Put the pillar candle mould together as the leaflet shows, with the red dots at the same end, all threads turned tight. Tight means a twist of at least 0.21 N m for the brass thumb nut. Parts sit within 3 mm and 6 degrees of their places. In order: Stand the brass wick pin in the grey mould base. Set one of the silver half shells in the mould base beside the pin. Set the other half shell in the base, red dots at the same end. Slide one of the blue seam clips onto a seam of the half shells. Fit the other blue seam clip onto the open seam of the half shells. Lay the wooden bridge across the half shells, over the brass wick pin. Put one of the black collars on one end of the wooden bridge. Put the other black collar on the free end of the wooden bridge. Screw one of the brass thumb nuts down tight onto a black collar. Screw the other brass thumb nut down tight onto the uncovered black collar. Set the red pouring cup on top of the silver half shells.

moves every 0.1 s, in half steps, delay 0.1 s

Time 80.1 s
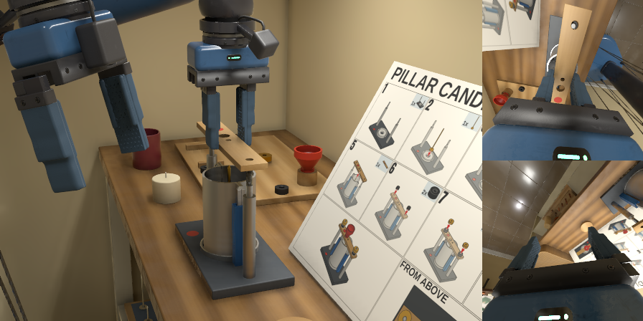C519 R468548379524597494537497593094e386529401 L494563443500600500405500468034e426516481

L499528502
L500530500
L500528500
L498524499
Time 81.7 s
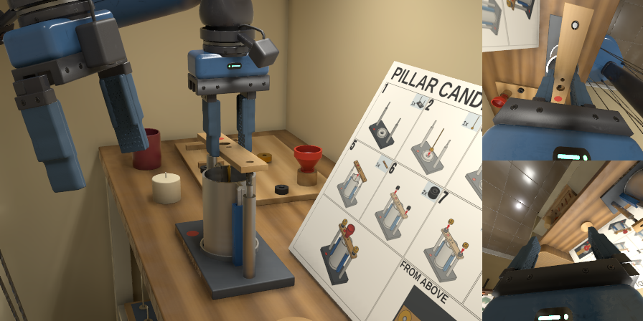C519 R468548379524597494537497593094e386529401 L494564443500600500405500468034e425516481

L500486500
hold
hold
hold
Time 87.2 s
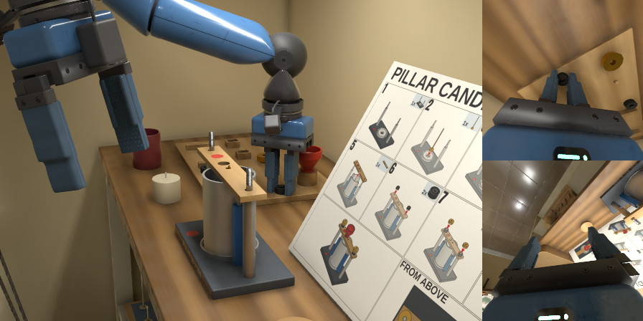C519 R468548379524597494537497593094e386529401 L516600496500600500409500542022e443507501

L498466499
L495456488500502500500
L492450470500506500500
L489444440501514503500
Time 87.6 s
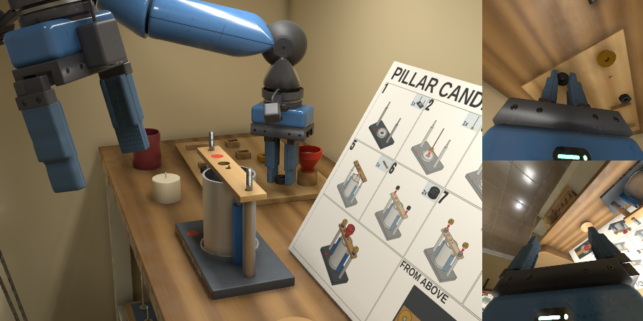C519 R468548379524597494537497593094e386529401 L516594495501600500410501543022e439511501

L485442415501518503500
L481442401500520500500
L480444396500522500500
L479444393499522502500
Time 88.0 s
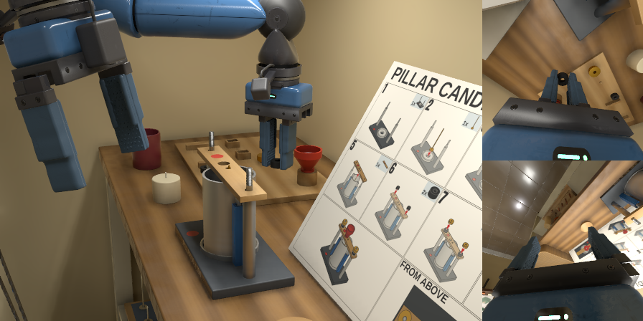C519 R468548379524597494537497593094e386529401 L512581478500600500415500553022e434514494

L481444394497522501500
L480446396497524501500
L481446394500524500500
L480448391500522500500
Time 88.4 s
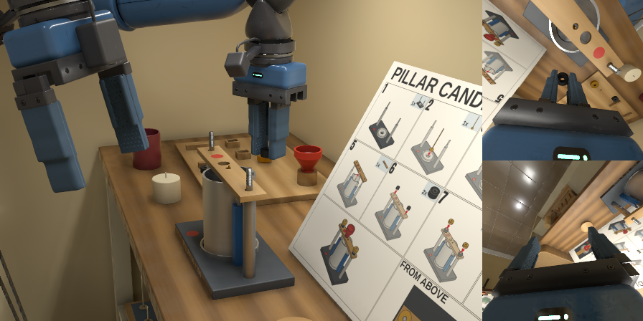C519 R468548379524597494537497593094e386529401 L508569455500600500426500567022e433512485

L480454391499522502500
L481468401499520502500
L482484416500518500500
L486502441500514500500
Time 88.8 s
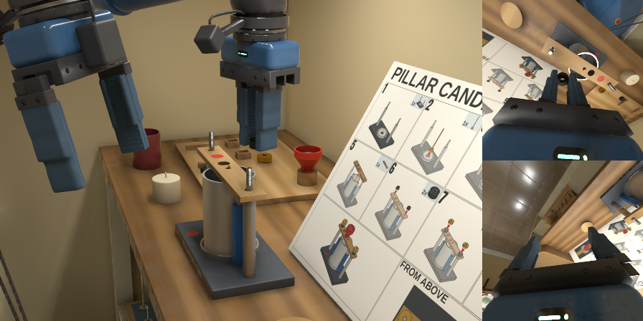C519 R468548379524597494537497593094e386529401 L503560432499600500438500579022e435507473

L492514465498508499500
L496512486498504499500
L498504496
hold
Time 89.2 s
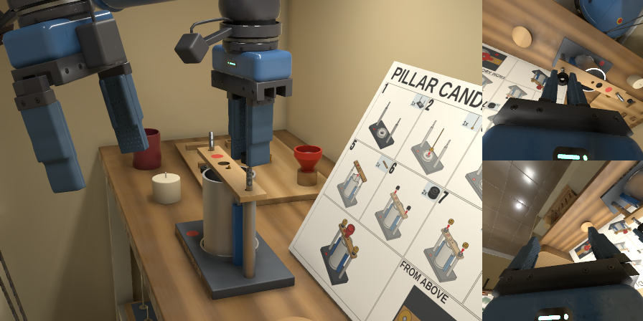C519 R468548379524597494537497593094e386529401 L501561423500600500444500583022e436504469

hold
L498508499
L497516501
L499524502
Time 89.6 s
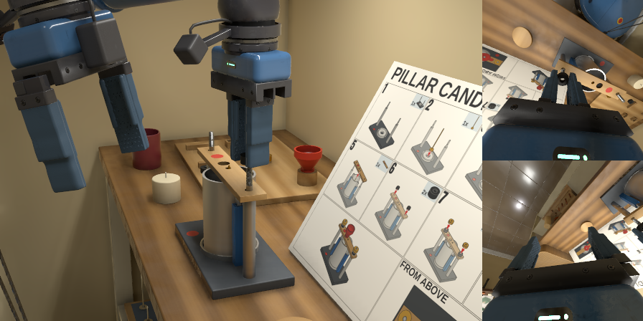C519 R468548379524597494537497593094e386529401 L501562423500600500444500583022e435504468

L500530500
L500532500
L500528500
L500516500
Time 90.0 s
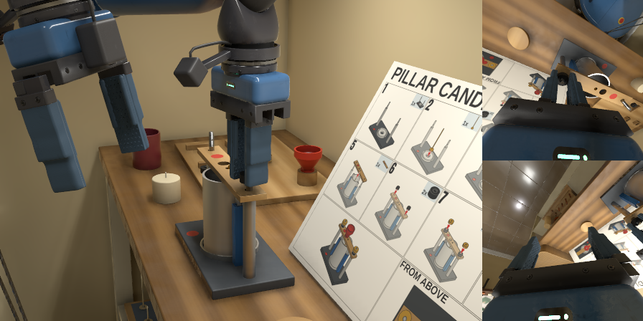C519 R468548379524597494537497593094e386529401 L501567423500600500444500583022e436504468

L500504500
hold
hold
L499502502500500500512
hold
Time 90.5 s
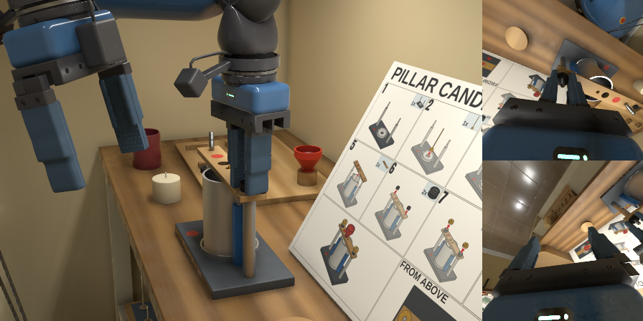C519 R468548379524597494537497593094e386529401 L501570423500600500444500583022e436504468

hold
hold
hold
hold
L500490500
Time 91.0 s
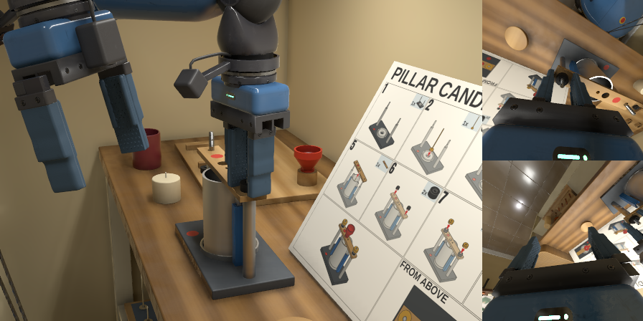C519 R468548379524597494537497593094e386529401 L501570423500600500444500583034e436504468

L500474500
L501456503500498500500
L498446511500496500500
L497450533500488500504
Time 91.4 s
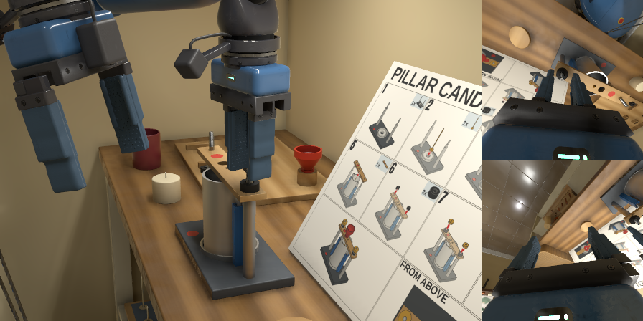C519 R468548379524597494537497593094e386529401 L501563423500600500443500583034e435505469

L494464566500480500500
L490480596499472502500
L488494616499466502500
L488502625502462501500
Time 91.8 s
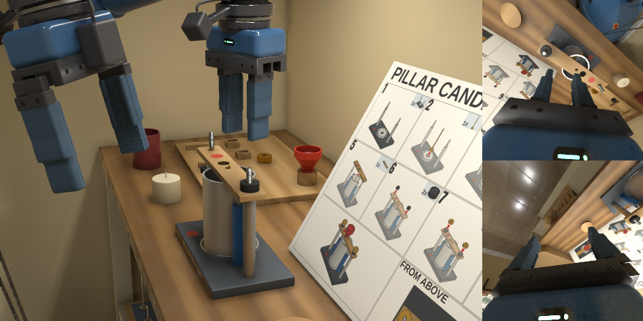C519 R468548379524597494537497593094e386529401 L499557439500600499430501572038e432511477

L485508625502462501500
L481520623502462501500
L477532619502460501500
L475544615502460501500
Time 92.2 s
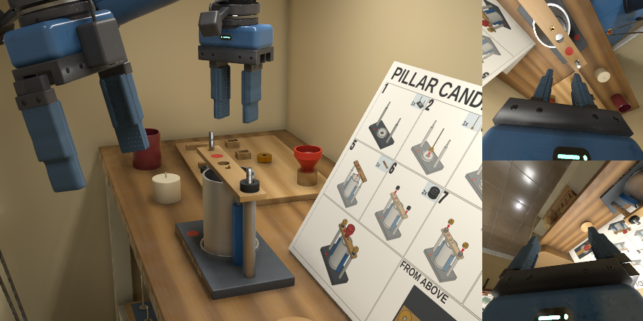C519 R468548379524597494537497593094e386529401 L496560466500600499413500549038e424519490

L472552611502460501500
L471556610502460501500
L472558608500460500500
L471560606501460498500
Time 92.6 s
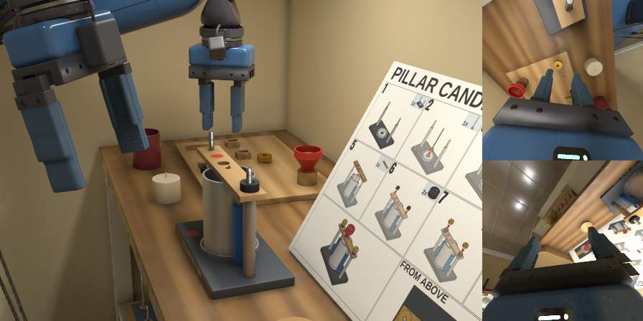C519 R468548379524597494537497593094e386529401 L490571491499600499402499520038e413524500

L471562606503460499500
L471562601502462501500
L474560592500466500500
L479552571501474498500
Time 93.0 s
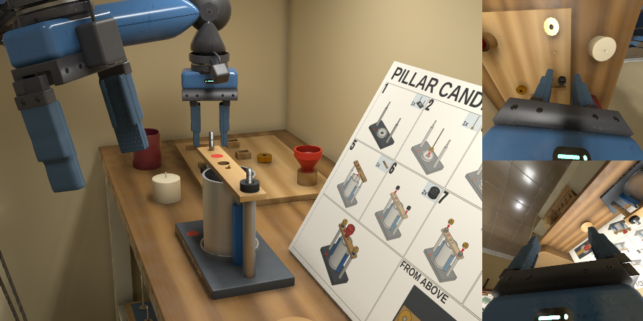C519 R468548379524597494537497593094e386529401 L484585514499600499400499490038e405527506

L488540544503484499500
L494524522503492499500
hold
L500502500
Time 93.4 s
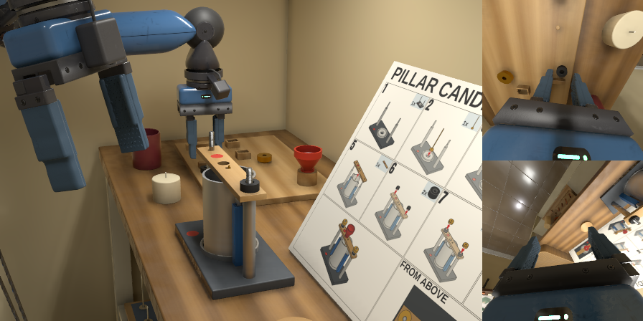C519 R468548379524597494537497593094e386529401 L481592522500600500402500479038e403527508

L501500498500500500500
hold
L502506501
L503520499
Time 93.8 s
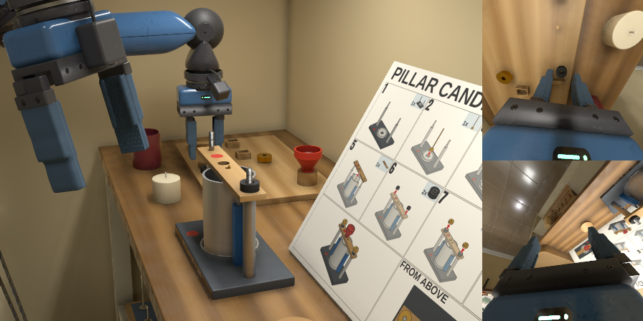C519 R468548379524597494537497593094e386529401 L482593522500600500402500479038e403527508

L503528499
L501530498
L500524500500500500462
L500514500
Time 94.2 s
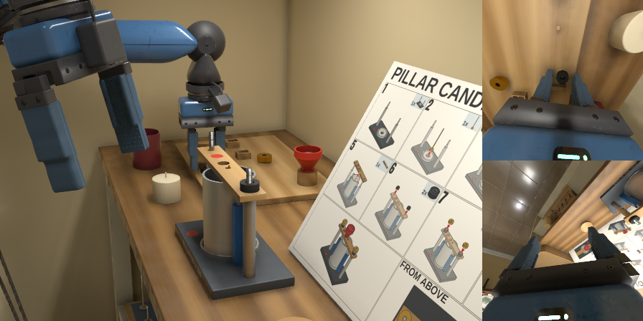C519 R468548379524597494537497593094e386529401 L482599522500600500402500479038e404527508

hold
hold
hold
hold
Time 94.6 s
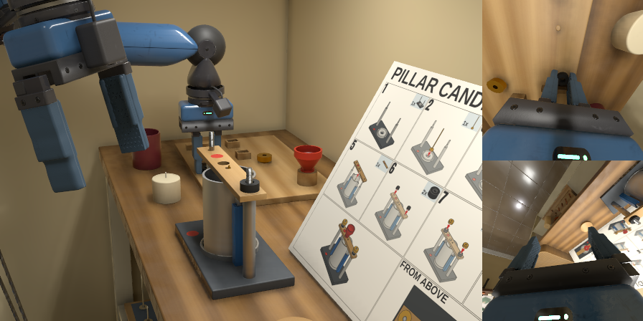C519 R468548379524597494537497593094e386529401 L482600522500600500402500479022e405527508

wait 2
L498484499
L499466497
L500452488500504500500
L502444473500510500500
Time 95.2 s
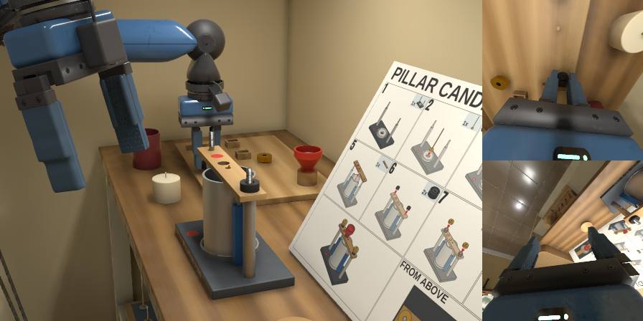C519 R468548379524597494537497593094e386529401 L482596522500600500402500479021e404527508

L509436445500518500500
L512432419498526499500
L515432407498530496500
L514432400498532496500
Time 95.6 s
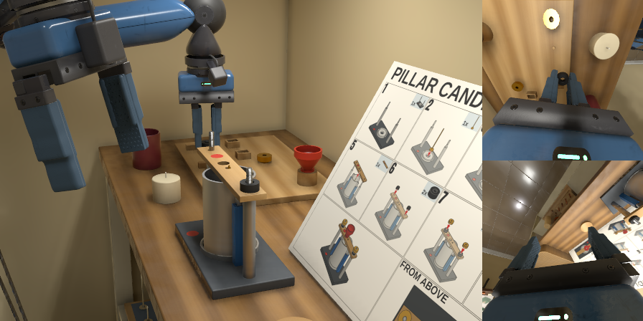C519 R468548379524597494537497593094e386529401 L483585513501600500401501489021e403527506

L515434398498534496500
L515436398498534496500
L516438396499532497500
L515442395500532496500
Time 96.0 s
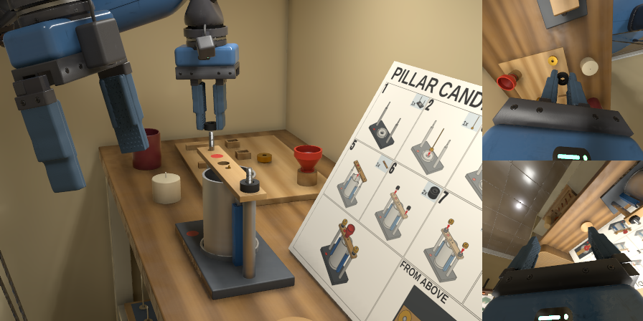C519 R468548379524597494537497593094e386529401 L487568489504600498402504517021e407526501

L510460404501530498500
L503480416501526503500
L497500441502520508500
L493512464504512509500
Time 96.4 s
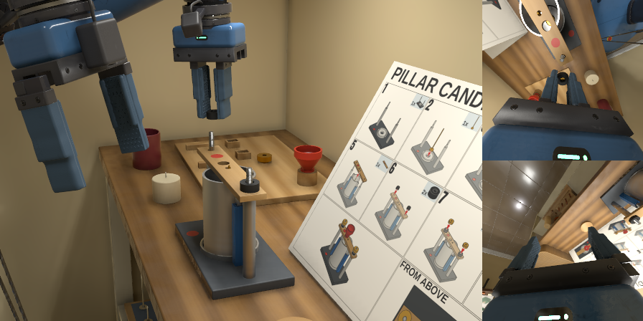C519 R468548379524597494537497593094e386529401 L489559468504600499408505539021e414524494

L496510484
hold
L500500500
hold
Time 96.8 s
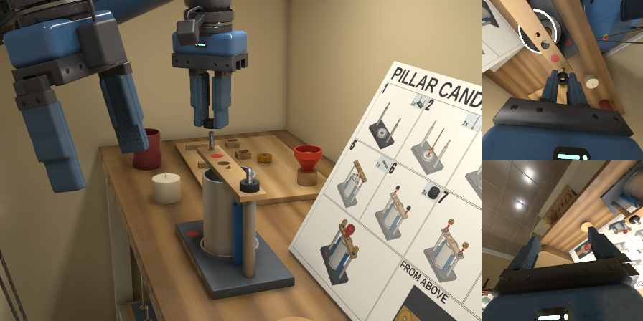C519 R468548379524597494537497593094e386529401 L488561463500600500410500544021e416523492

L498500499
L498508499
L498516499
L500524500
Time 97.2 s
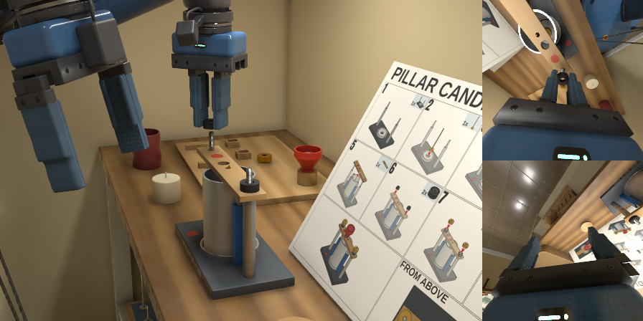C519 R468548379524597494537497593094e386529401 L488562462500600500410500544021e416523492

L500530500
L499532502
L500528500
L500516500
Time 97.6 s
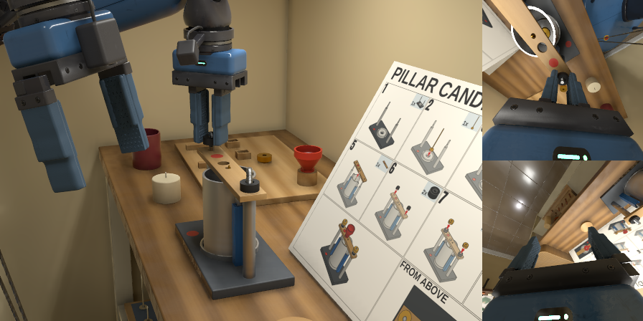C519 R468548379524597494537497593094e386529401 L488568463500600500410500544021e415523492

hold
hold
L500502500499500502513
hold
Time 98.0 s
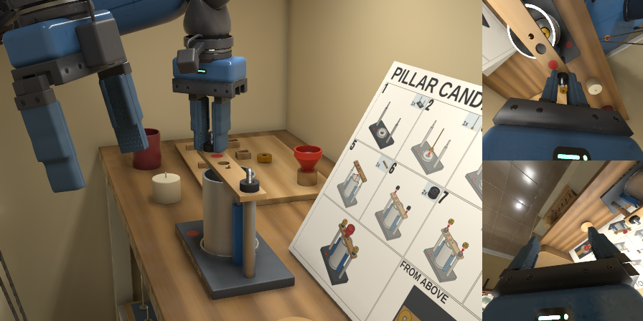C519 R468548379524597494537497593094e386529401 L488570462500600500410500543021e414523492

hold
hold
L500490500
L500476500
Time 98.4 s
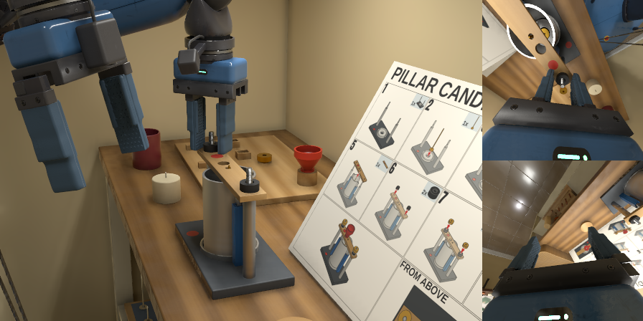C519 R468548379524597494537497593094e386529401 L488570463500600500410500544034e415523492

L501464503
L501458505501498498500
L505468519499488497510
L512490539499474497500
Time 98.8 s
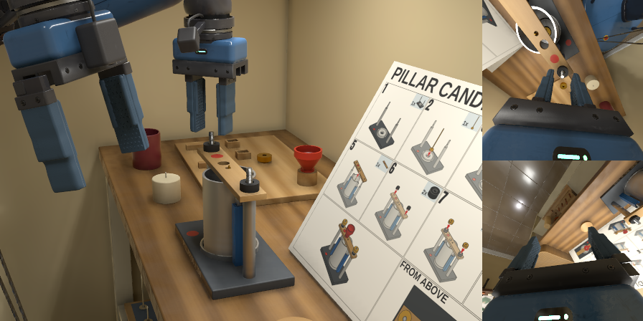C519 R468548379524597494537497593094e386529401 L488563463500600500410500543034e415523492

L515520557498460499500
L517548570499448502500
L516568576499442502500
L516580576502442501500
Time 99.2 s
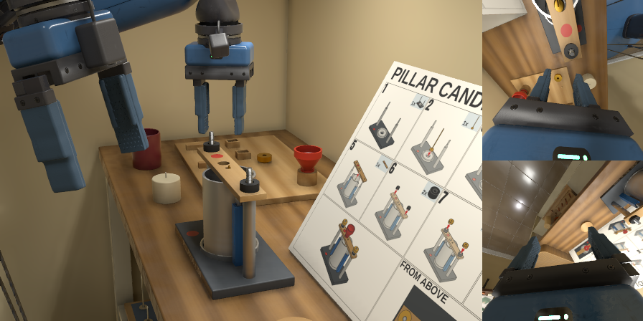C519 R468548379524597494537497593094e386529401 L491569477501600499401501510044e415524496

L514584568502448501500
L510582554500458500500
L507568539500470500500
L503548523502482501500
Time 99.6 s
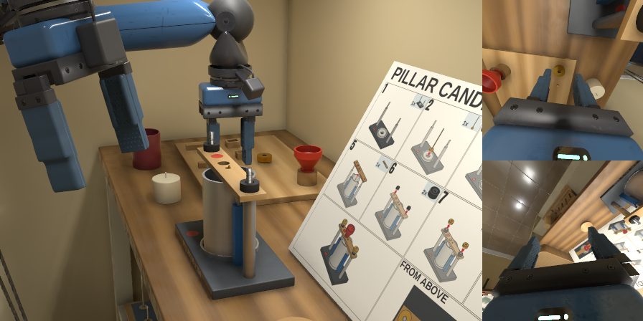C519 R468548379524597494537497593094e386529401 L494585489500600499403500477044e415524500

L503528511501492498500
L501510503501498498500
hold
hold
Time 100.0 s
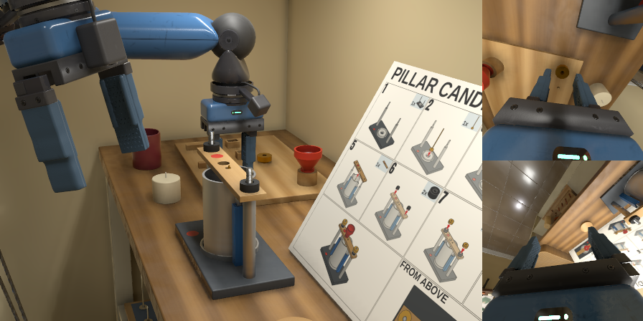C519 R468548379524597494537497593094e386529401 L495592493500600500405500468044e416524501

L500500500
L500508500
L500522500
L500532500
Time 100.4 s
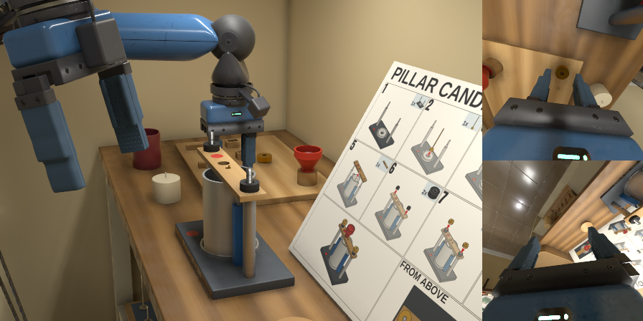C519 R468548379524597494537497593094e386529401 L495593492500600500405500469044e416524501

L501534498
L501526498500500500460
L500514500500500500460
L500504500500500500460
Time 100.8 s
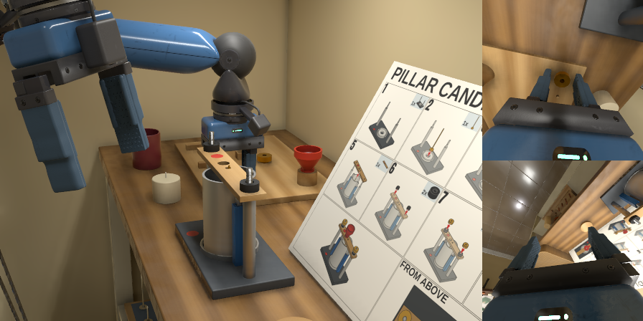C519 R468548379524597494537497593094e386529401 L495600492500600500405500469044e417523501

hold
hold
L499500502500500500468
hold
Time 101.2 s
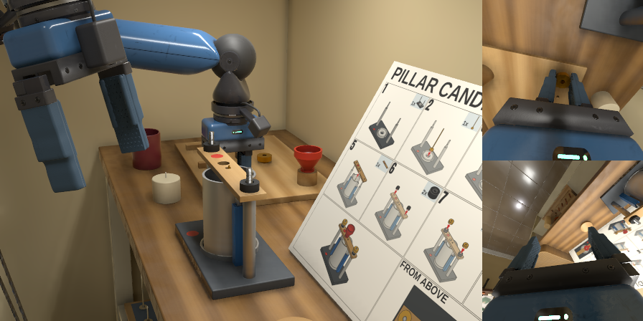C519 R468548379524597494537497593094e386529401 L495600492500600500405500469027e418523501

hold
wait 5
L499486502
L500468500
L504452489498498499500
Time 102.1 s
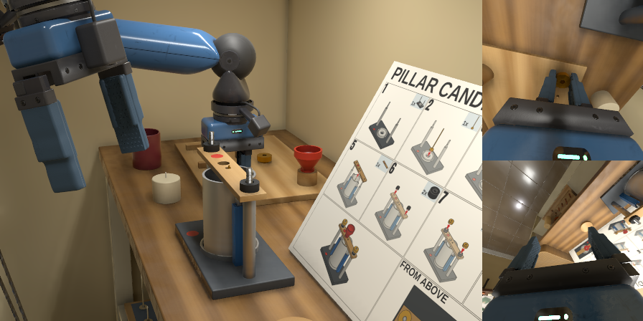C519 R468548379524597494537497593094e386529401 L495599492499600500405499469027e417523501

L508442475500496500500
L518436453500492500500
L528430428501488498500
L531430414500484500500
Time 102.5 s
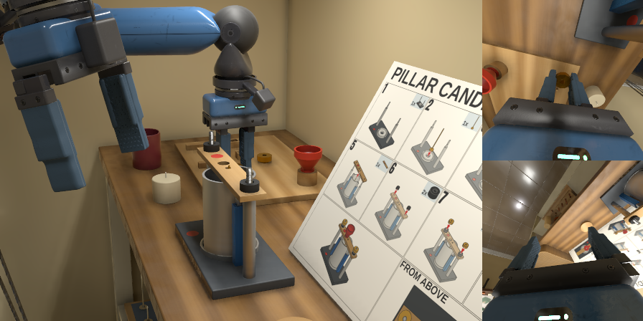C519 R468548379524597494537497593094e386529401 L497587487500600500406500465027e418523499

L531432407500484500500
L529434403500484500500
L521438401500482500500
L509444397498482499500
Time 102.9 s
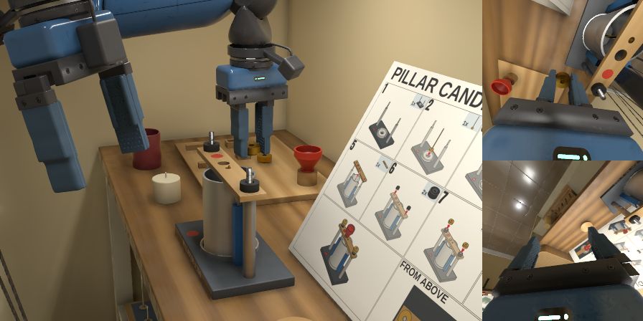C519 R468548379524597494537497593094e386529401 L503572467500600500411501454027e427518491

L498452392497482501500
L491458388499480502500
L488466389500480500500
L489480399498484499500
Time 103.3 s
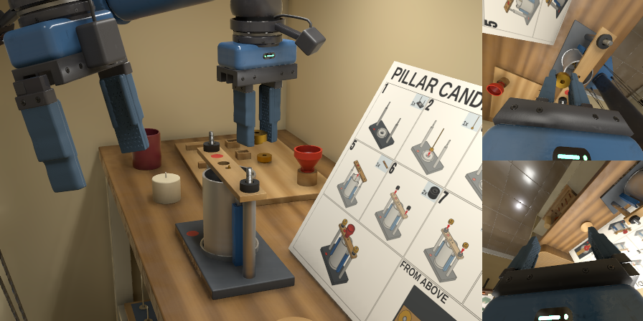C519 R468548379524597494537497593094e386529401 L504561443500600500419500442027e433511479

L490494413497486501500
L493508440499490502500
L496516467500494500500
L498512487
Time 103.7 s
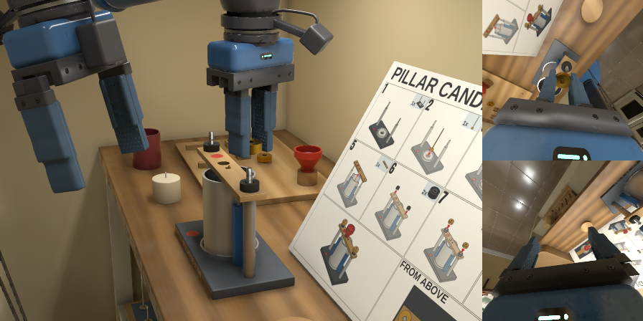C519 R468548379524597494537497593094e386529401 L501560424500600500425500434027e435505470

hold
L499500502
hold
hold
